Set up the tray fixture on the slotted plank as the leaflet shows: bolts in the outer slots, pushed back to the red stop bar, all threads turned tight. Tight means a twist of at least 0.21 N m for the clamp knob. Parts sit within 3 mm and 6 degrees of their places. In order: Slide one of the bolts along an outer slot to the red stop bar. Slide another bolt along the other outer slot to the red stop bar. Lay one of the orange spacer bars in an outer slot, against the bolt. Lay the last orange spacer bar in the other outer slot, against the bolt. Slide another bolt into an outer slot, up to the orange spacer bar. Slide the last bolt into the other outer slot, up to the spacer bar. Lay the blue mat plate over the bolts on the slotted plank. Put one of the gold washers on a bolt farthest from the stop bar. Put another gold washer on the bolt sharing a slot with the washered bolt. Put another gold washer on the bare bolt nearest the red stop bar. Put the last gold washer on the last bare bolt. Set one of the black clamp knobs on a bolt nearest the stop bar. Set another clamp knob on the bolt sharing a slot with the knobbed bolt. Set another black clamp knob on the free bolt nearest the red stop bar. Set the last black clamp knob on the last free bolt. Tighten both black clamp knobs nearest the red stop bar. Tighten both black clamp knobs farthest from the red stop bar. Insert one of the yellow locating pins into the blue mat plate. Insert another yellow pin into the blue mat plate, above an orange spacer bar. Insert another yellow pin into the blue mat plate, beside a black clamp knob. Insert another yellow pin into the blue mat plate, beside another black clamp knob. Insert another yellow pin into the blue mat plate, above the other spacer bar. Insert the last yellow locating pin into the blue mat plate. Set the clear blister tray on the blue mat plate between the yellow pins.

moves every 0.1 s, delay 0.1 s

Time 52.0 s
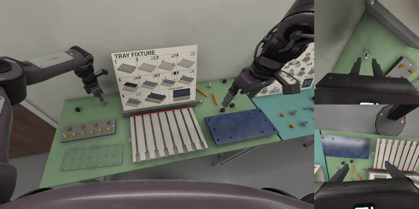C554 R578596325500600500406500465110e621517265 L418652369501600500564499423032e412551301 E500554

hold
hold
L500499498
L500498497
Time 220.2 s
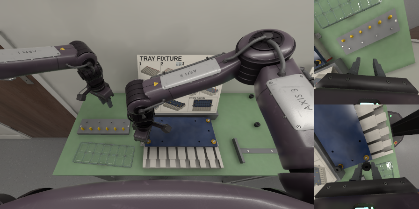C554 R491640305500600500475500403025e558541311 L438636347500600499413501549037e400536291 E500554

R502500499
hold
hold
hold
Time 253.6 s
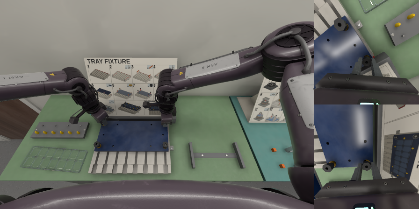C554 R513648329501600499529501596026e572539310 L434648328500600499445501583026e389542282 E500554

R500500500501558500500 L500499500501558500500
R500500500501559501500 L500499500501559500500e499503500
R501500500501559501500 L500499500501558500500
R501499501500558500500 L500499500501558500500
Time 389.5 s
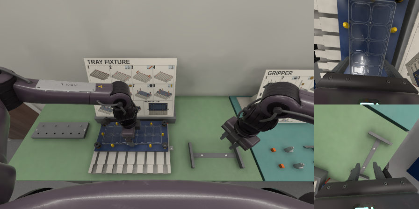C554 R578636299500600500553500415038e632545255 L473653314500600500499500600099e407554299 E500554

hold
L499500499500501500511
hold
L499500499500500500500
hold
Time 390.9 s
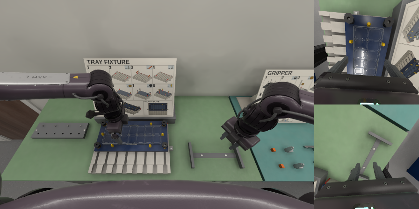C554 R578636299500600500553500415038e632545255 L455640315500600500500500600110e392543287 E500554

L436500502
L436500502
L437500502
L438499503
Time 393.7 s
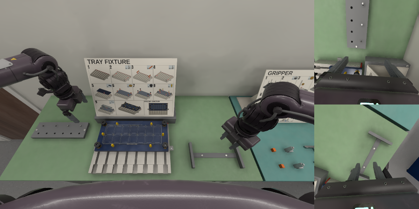C554 R578636299500600500553500415038e633545255 L407636338500600500500500600110e382543272 E500554

done
